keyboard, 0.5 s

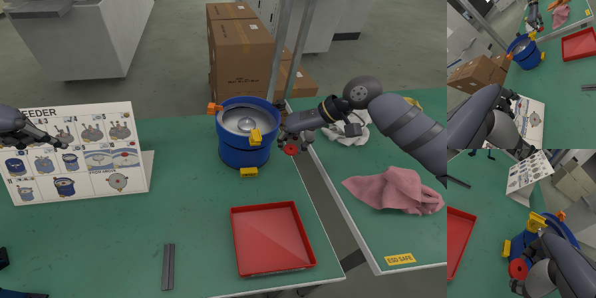R 197 445 405, 0 100 0, -96 0 27, 20, tips 15 23 124, 15 70 125, 6 45 62, -10 42 56, -22 42 51. L -370 304 251, 0 100 0, -75 0 -66, 71, tips 15 12 123, 15 -104 124, 6 -44 75, -10 -40 66, -21 -39 60. Base. Head -6 48. Camera 1438, 0 74 67, 100 0 0

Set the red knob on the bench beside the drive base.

R> d14 f109 s18 x15
